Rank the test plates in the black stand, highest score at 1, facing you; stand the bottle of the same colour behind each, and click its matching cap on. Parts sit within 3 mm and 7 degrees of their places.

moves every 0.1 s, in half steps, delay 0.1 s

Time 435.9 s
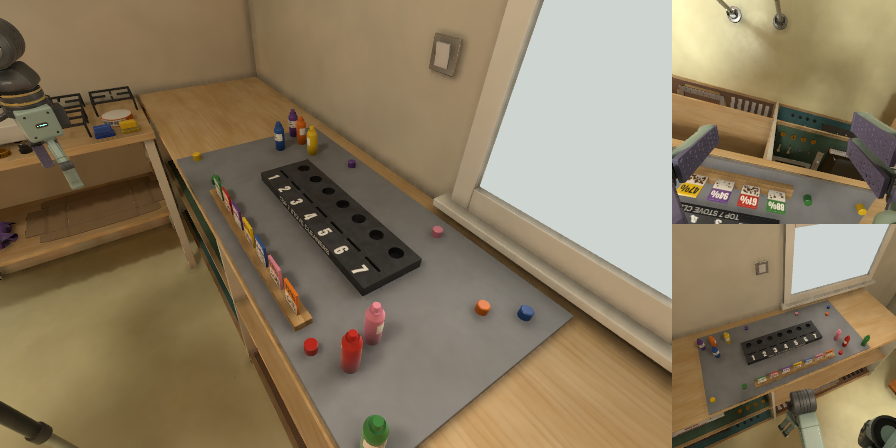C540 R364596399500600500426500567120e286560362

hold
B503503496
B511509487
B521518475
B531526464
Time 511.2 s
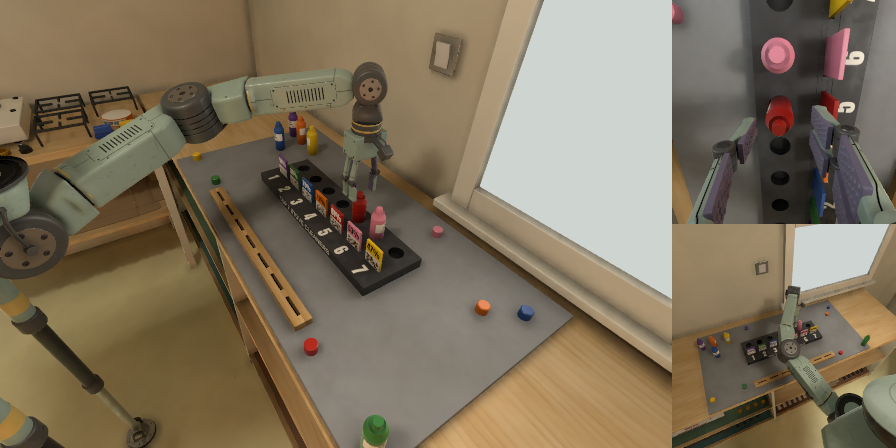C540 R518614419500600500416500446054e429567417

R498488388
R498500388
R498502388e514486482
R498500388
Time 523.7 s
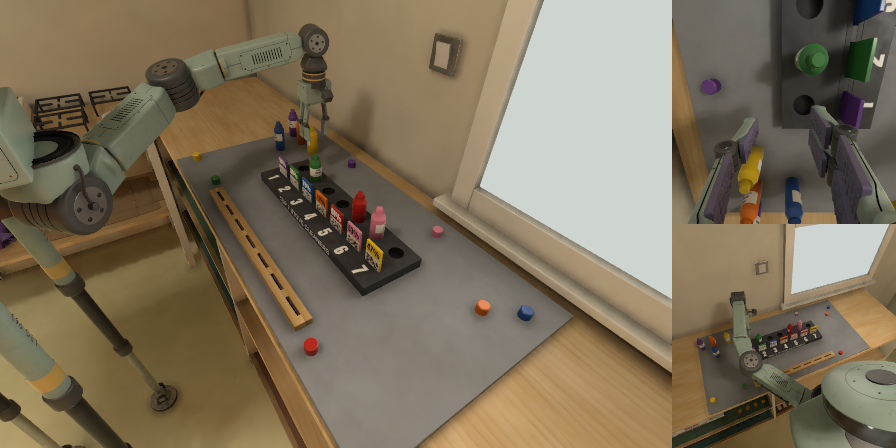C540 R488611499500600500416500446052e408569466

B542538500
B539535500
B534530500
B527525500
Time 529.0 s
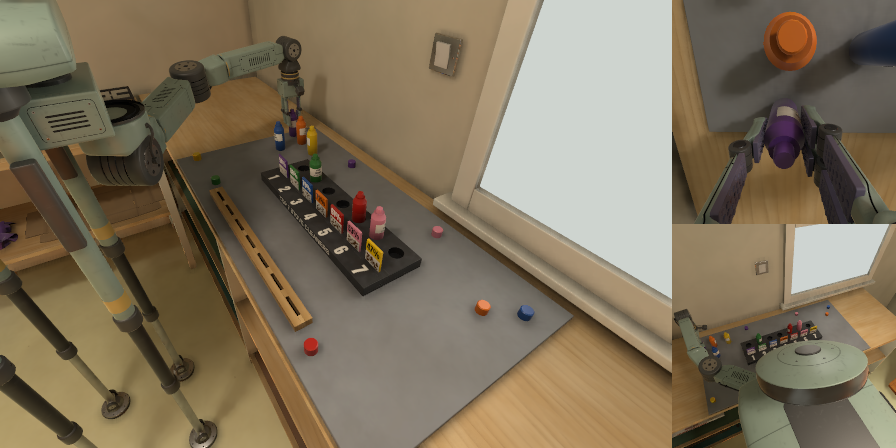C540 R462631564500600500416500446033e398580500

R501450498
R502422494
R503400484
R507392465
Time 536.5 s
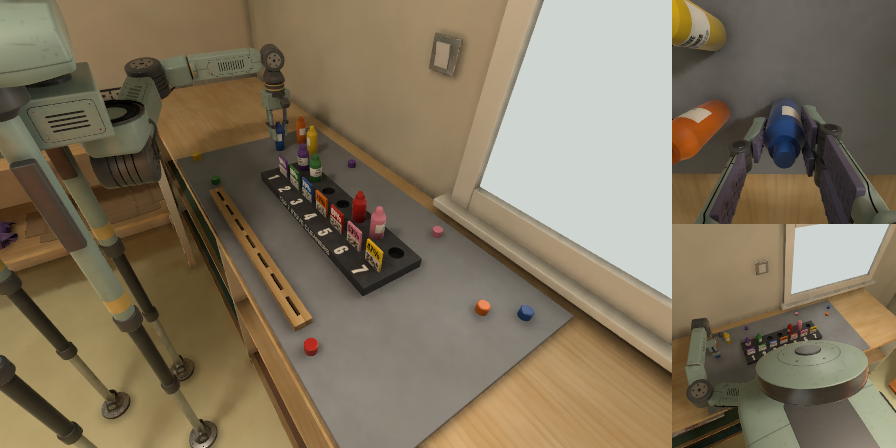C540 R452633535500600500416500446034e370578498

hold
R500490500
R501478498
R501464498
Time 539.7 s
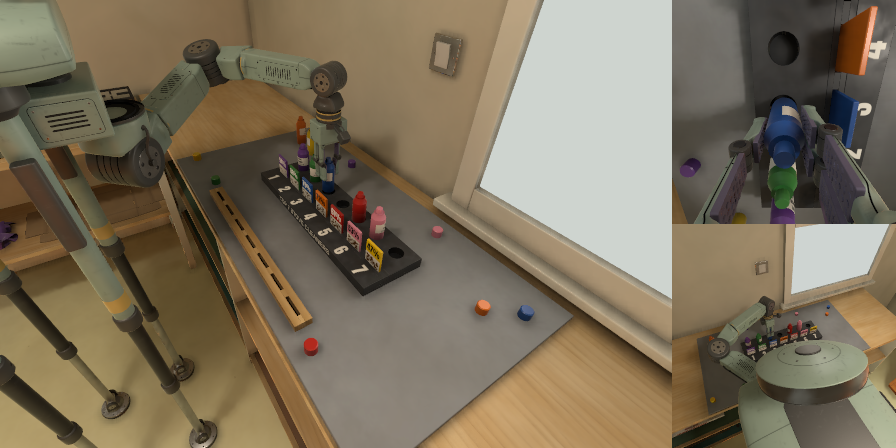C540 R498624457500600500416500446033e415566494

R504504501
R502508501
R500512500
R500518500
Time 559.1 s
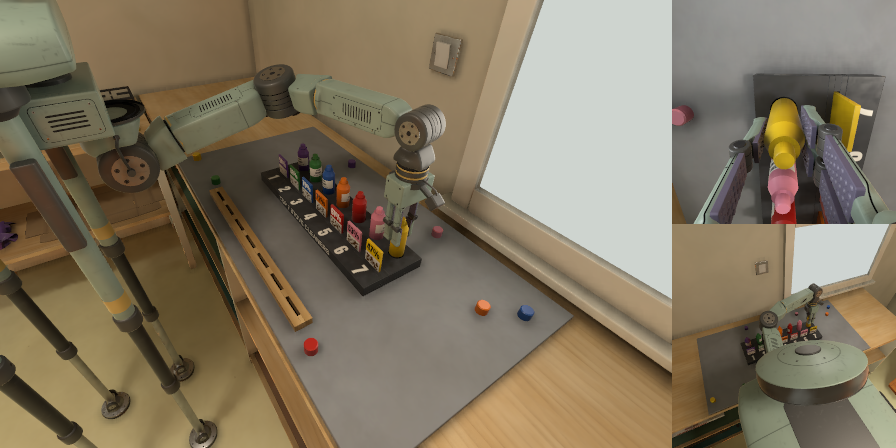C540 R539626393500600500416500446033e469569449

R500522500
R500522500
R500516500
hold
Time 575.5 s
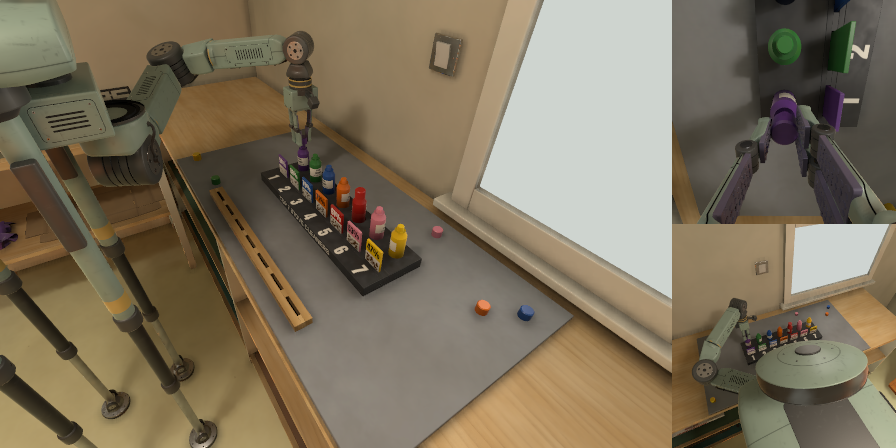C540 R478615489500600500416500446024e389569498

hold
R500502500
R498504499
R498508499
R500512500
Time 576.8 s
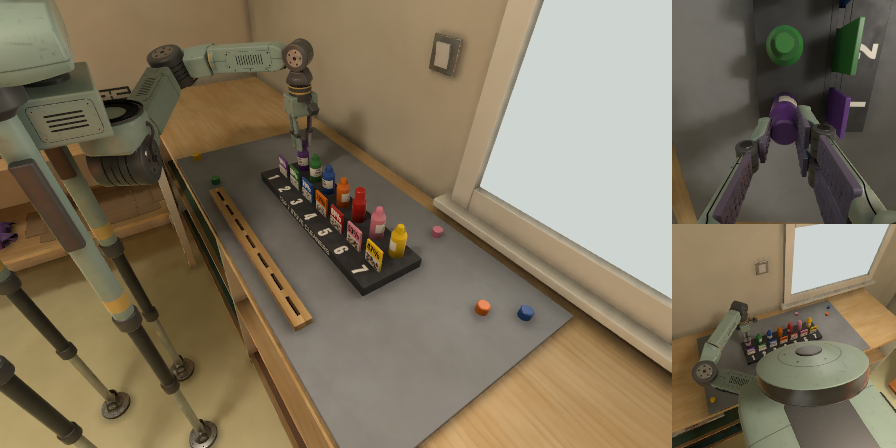C540 R477619489501600501416501446024e388571499

R500516500
R500508500
R500498500
R500488500
hold
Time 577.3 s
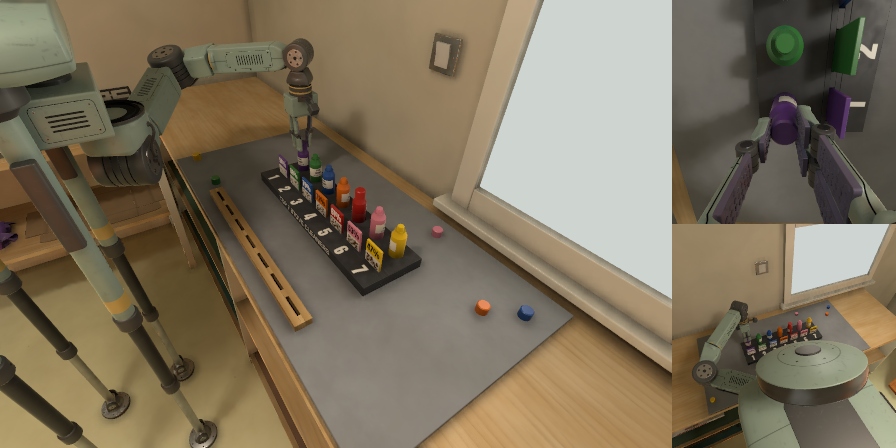C540 R477619489500600500416500446024e389570498

R500492500
hold
R500498500
R500500500
R499504502
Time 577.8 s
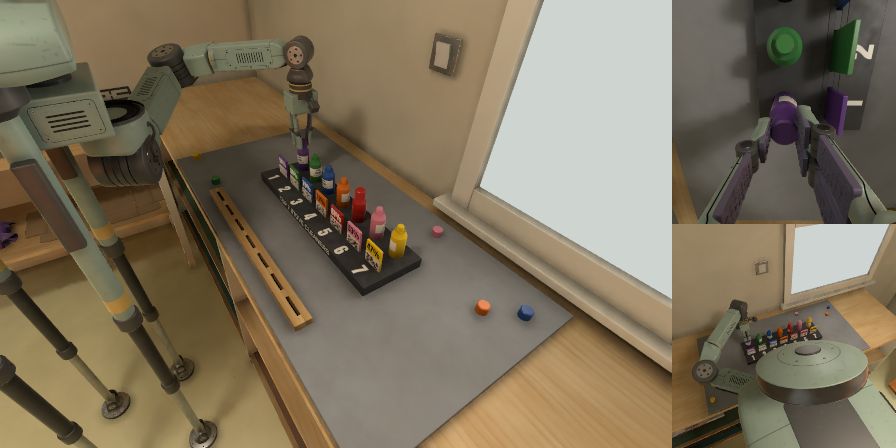C540 R477618489500600500416500446024e389570498

R499510502500500500518
R499508502
hold
hold
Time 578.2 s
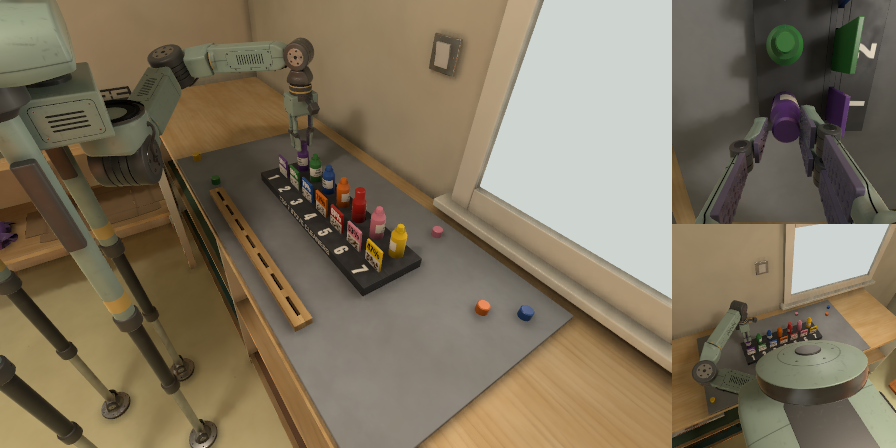C540 R477619490500600500416500446040e388570498

hold
hold
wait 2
R500482500
R500466500
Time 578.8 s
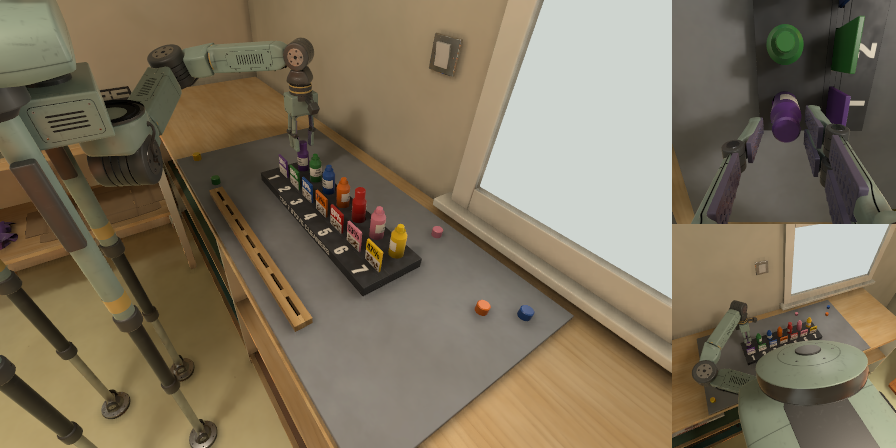C540 R477618490500600500416500446042e388570498

R500468500
R498482499e500500500
R500492500e504520506
Re508534509
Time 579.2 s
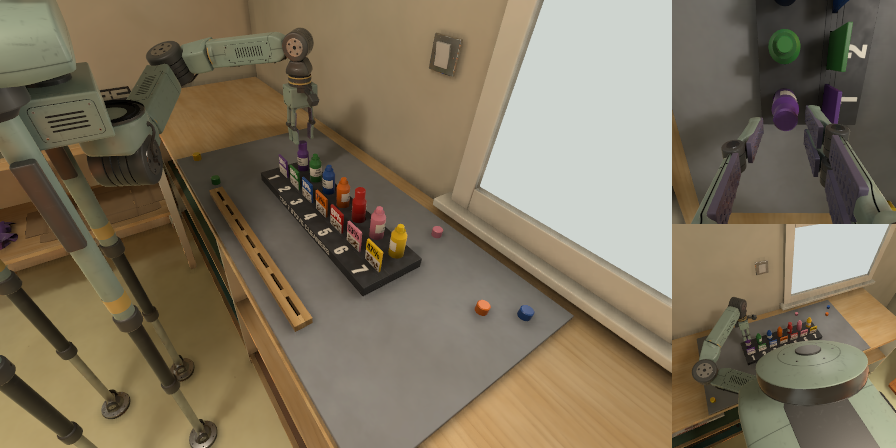C540 R477613490500600500416500446042e389570498

R500500500e511542510
R484494505500500500503e490524505
R451484514e452502499
R420484520e422494494
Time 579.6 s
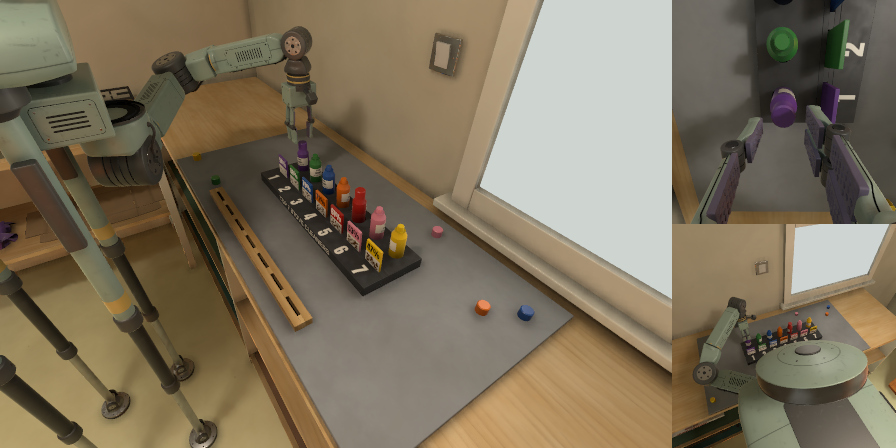C540 R473612491500600500416500446045e386574499

R404500524
R400520524
R397528526
R400526524
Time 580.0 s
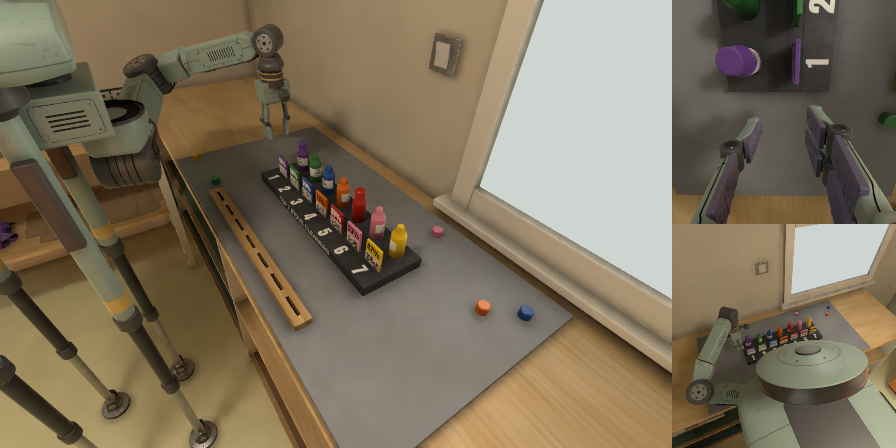C540 R453614496500600500416500446045e366578497

R397528526
R397530526
R402528525
R397528526
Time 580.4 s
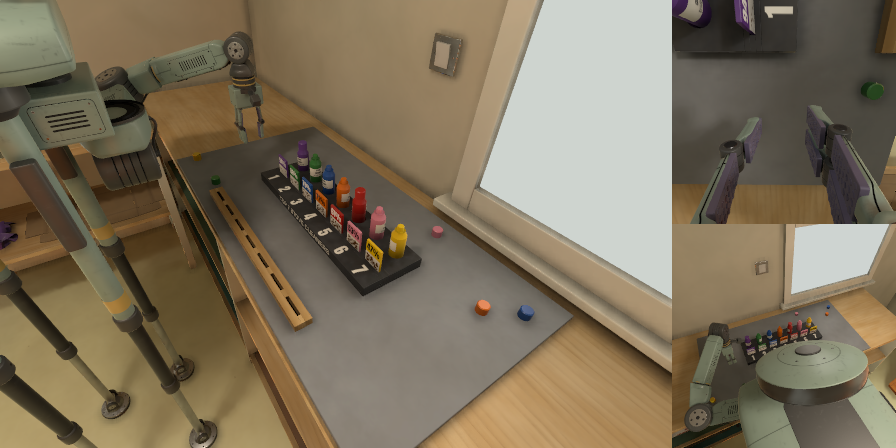C540 R432620501501600500416500446045e346585489

R397528526
R397528526
R399528526
R402528525
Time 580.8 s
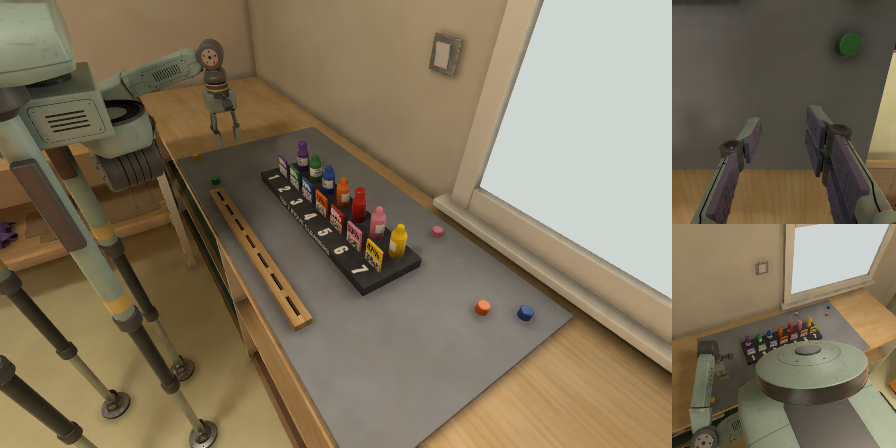C540 R410626507500600500416500446045e329593477

R399528526
R404528524
R411530522
R429528519
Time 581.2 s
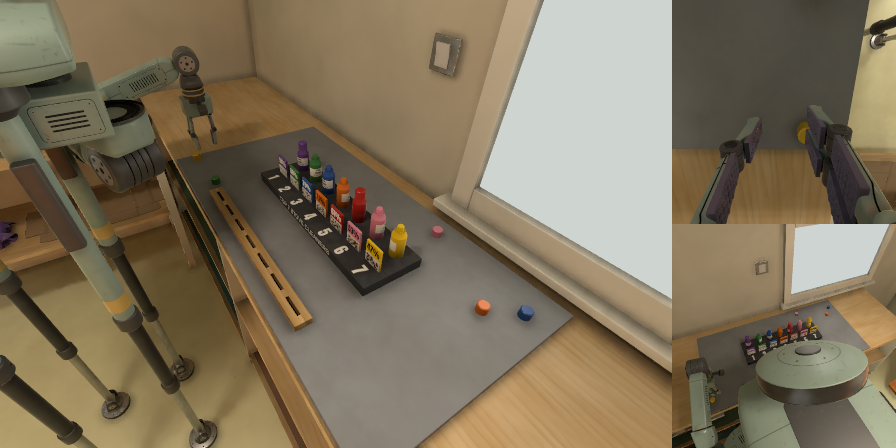C540 R390632512501600500416500446045e318599465

R447528514
R470522507
hold
hold
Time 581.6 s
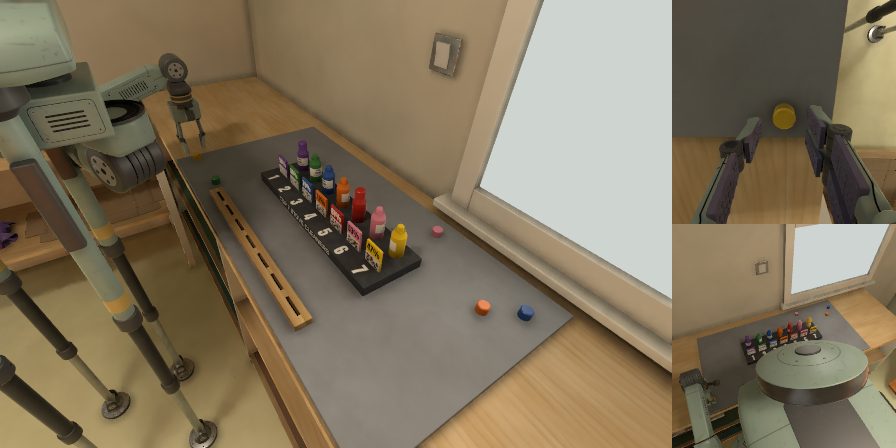C540 R382636514500600500416500446045e315601460

hold
hold
R500518500e501520498
R501536498e505546497
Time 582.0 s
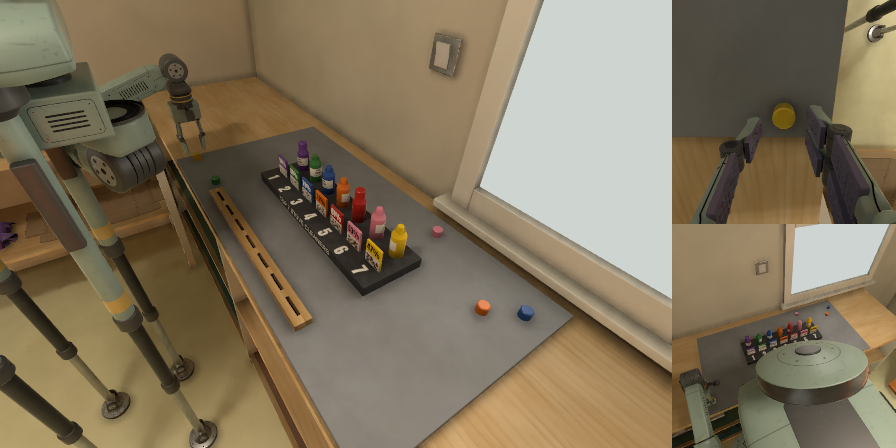C540 R383637514500600500416500446045e315602460

R501542498e506554496
R500532500500500500472e504540495
R500520500e503524497
R500508500e501510498
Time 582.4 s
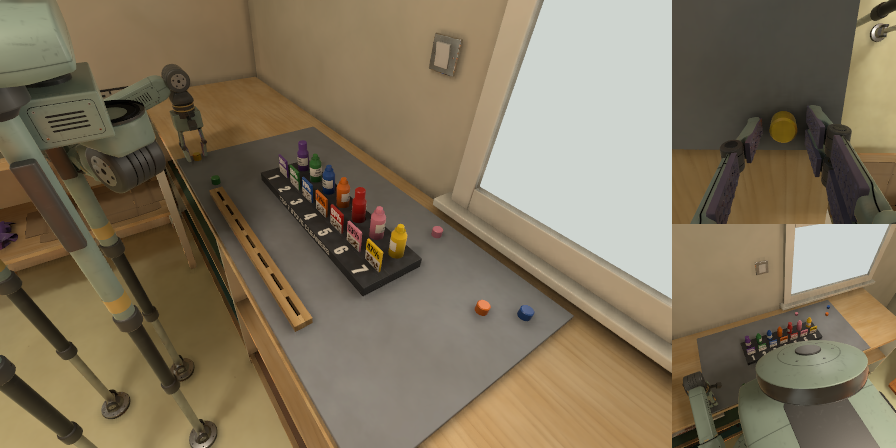C540 R383644513500600500416500446039e316611459

Re500502500
hold
hold
hold
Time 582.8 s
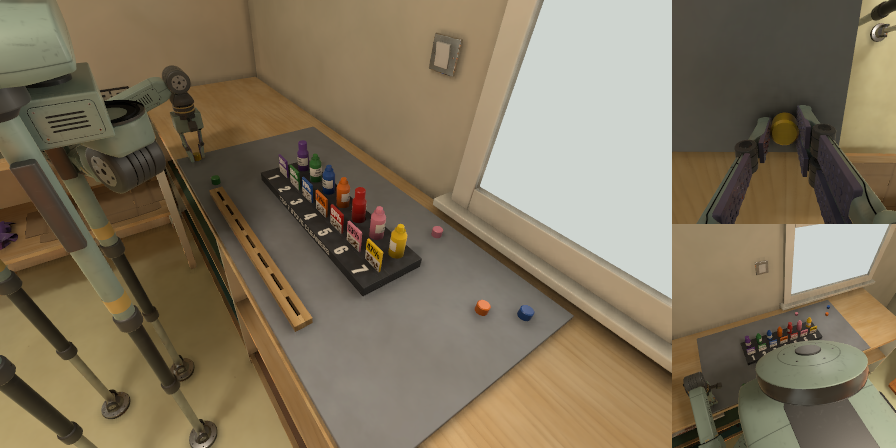C540 R383644513500600500416500446025e316611459

R500492500e499488502
R503480499500500500490e495468503
R511472493e494452504
R523470482e492438504
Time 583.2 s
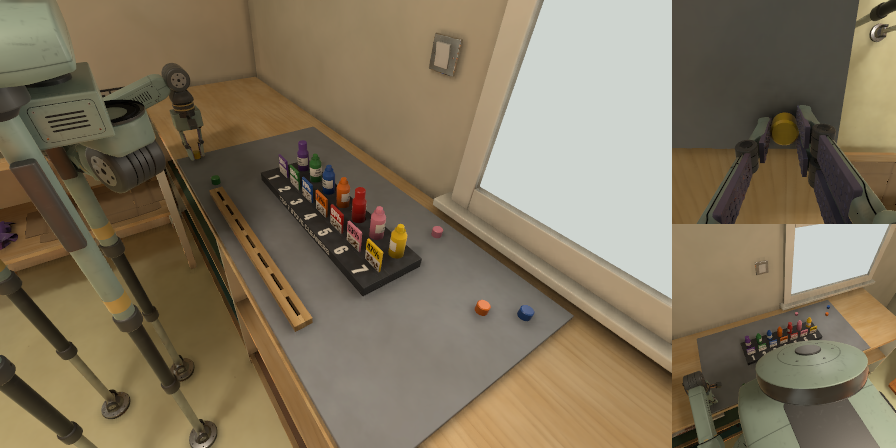C540 R383641513500600500416500446025e315606460

R548470463e496414507
R570472445e508394515
R586474435e516400522
R589480432
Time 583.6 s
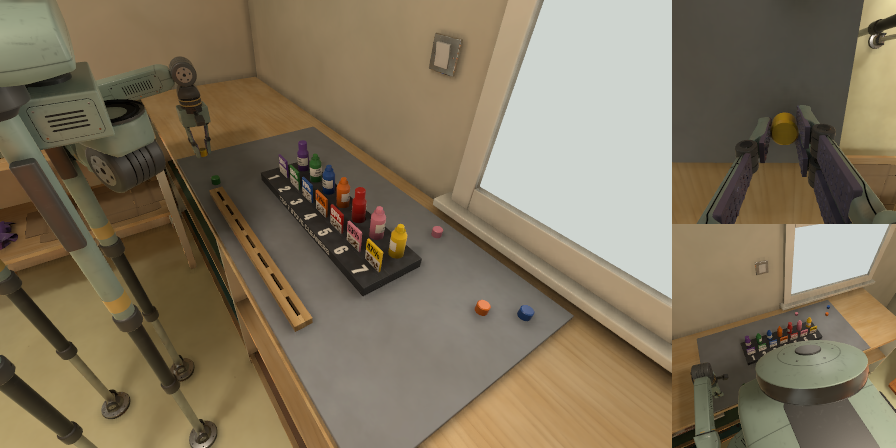C540 R396635503499600500416499446024e317586463

R590482430
R587482431
R589482432
R589482434
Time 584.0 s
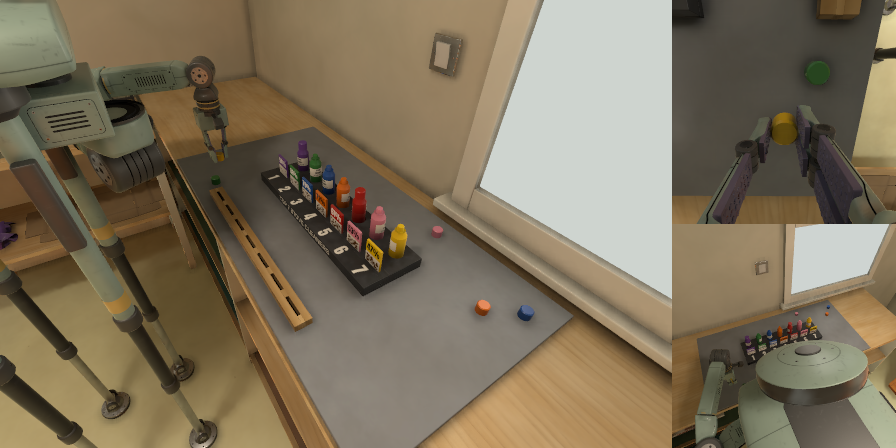C540 R415631489499600500416500446024e326579473

R592482431
R589482434
R587484431
R587484431
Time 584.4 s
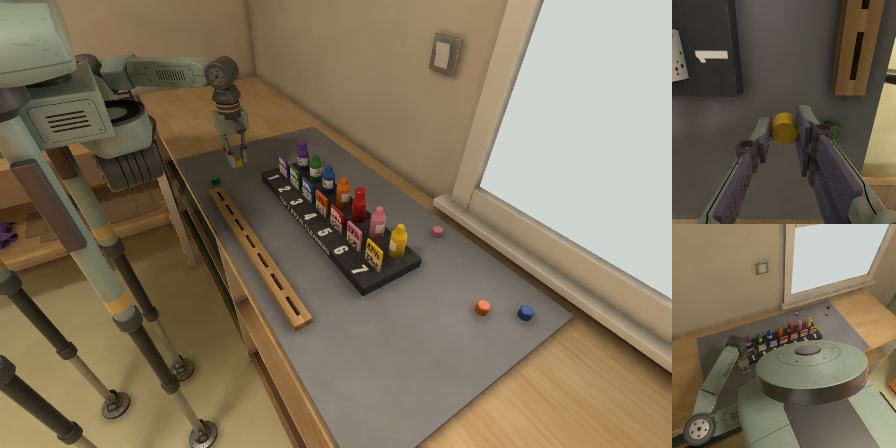C540 R433628474499600500416499446024e344572486

R589482434e607474547
R591480433e616478544
R589482432
R587482431
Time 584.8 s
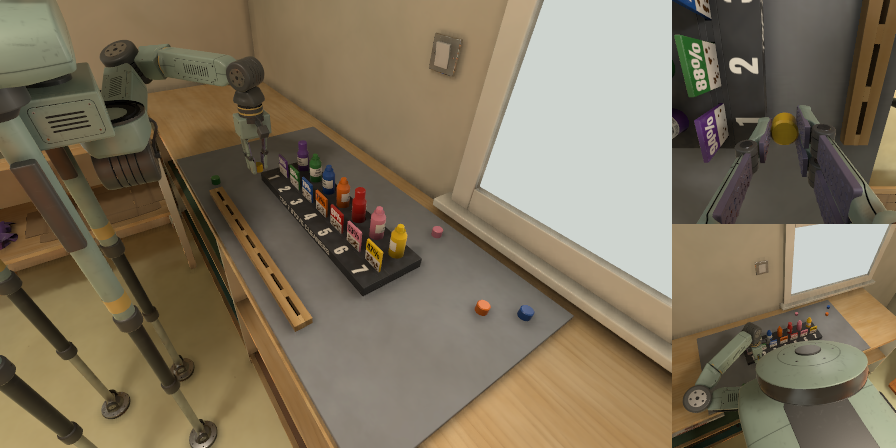C540 R451624461499600500416500446024e368566494

R589484432
R589482434e623488508
R589482432e628508506
R589482432e626502494
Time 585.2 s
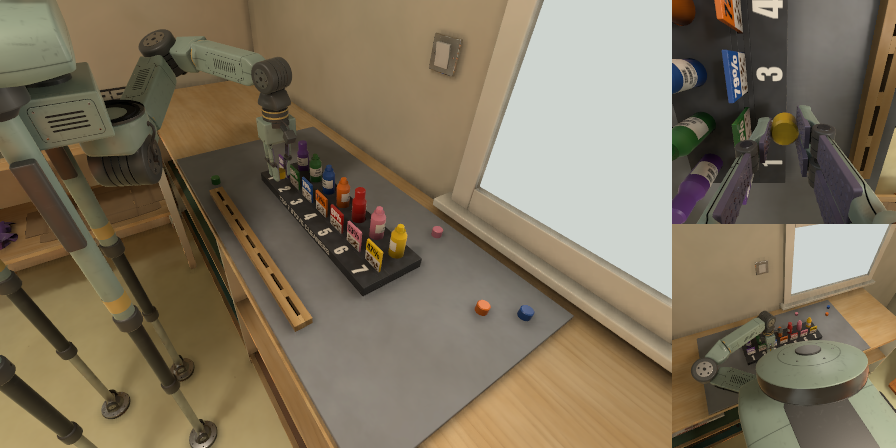C540 R470620446500600500416500446024e395562496

R587484433
R587482433e615498474
R587484433e617516470
R589484434e611510462
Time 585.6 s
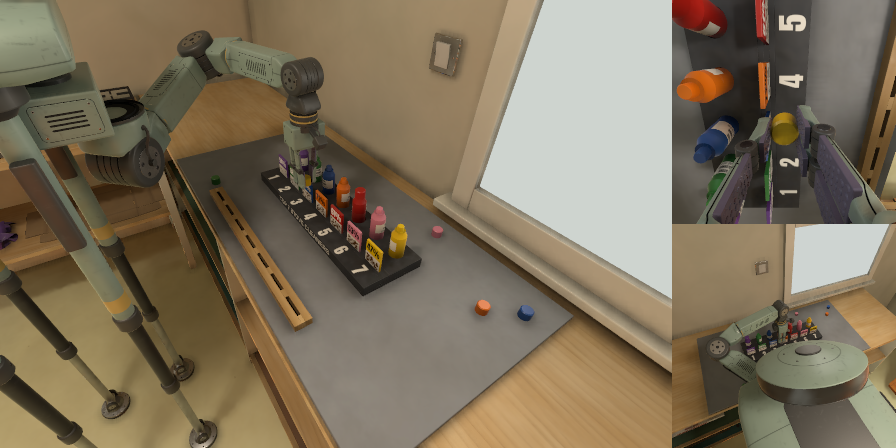C540 R488616432499600500416499446024e420562491

R589484432
R587482433
R589482434
R589482434
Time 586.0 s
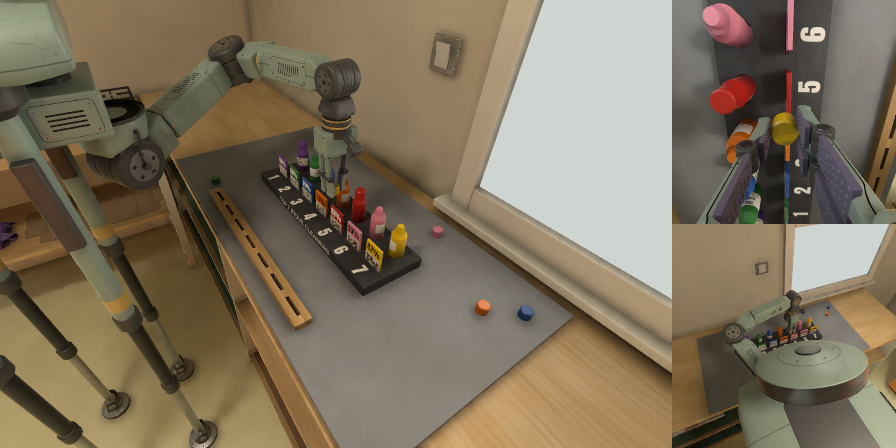C540 R504613420499600500416499446024e436561482

R589482434
R589482432
R589484432
R588488436
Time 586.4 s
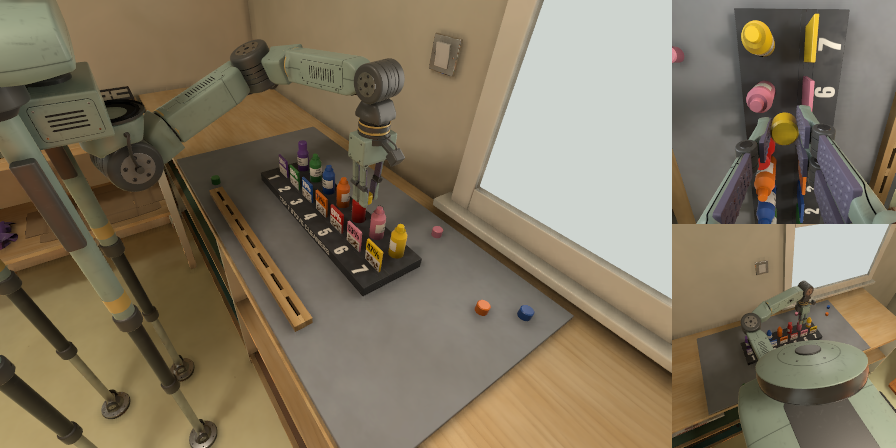C540 R525609404499600500416499446024e457560462

R580502442
R568516451
R543532472
R520536490
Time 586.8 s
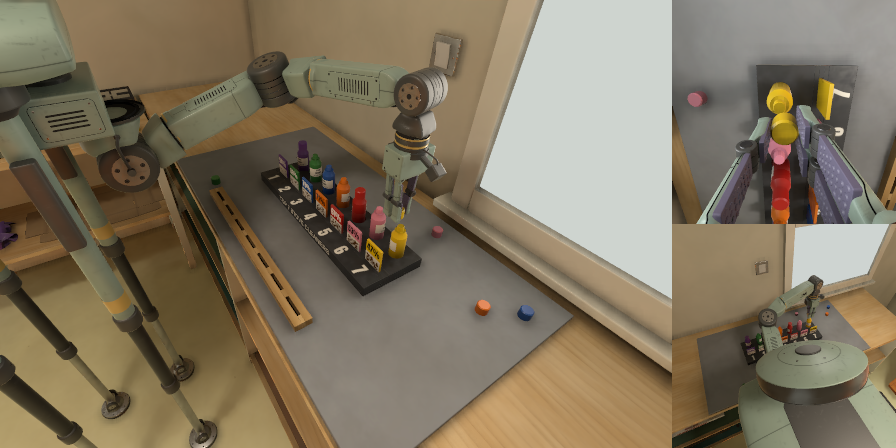C540 R538612393499600500416500446024e468563447

R504526501
R501508503
hold
hold
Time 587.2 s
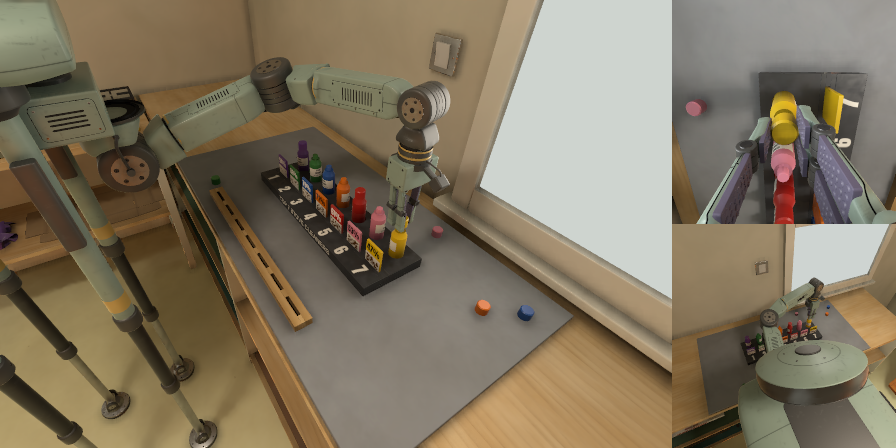C540 R539615393500600500416500446024e468565448

R500502500
R499504502
R499510502
R502512501
R500516500
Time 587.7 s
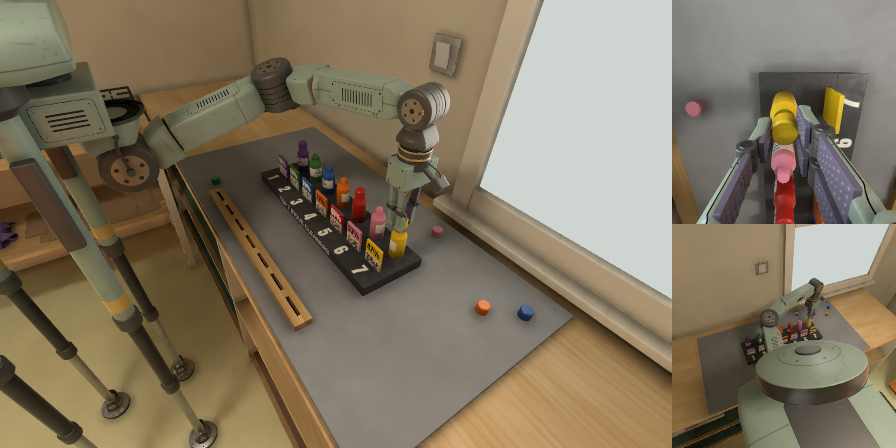C540 R539616393500600500416500446024e468565448

R500518500
R500520500
R500520500
R500526500
